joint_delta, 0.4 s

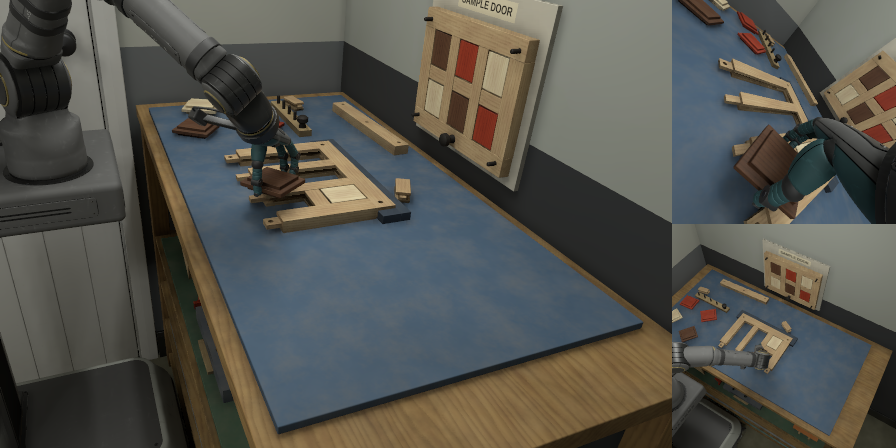R joints 65 27 17 99 36 57 -106, 406 -252 72, 2 0 -100, 81 58 1, 68, tips 13 -1 104, 18 79 106, 4 79 105. Torso joints 525. Base. Camera 143 -1070 482, 37 79 -49, 92 -39 6

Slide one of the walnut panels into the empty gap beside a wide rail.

R490392574665436619275486t500515501i500490501m500495500 B500500500
